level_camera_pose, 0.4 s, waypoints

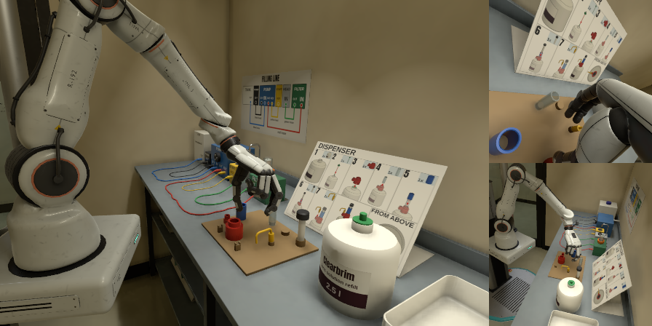R 37 331 764, -4 98 -21, 98 0 -20, 67, tips 21 22 176, 33 111 178, 9 111 178, -14 57 94, -30 55 85. Base. Camera 1182, 1 24 97, 100 -2 0
R509583441496598479598500480067t500500500i500500500m500500500r500500500l500500500 B500500500

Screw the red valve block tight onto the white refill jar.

R505580438489598485583500444068m500499500r500501499
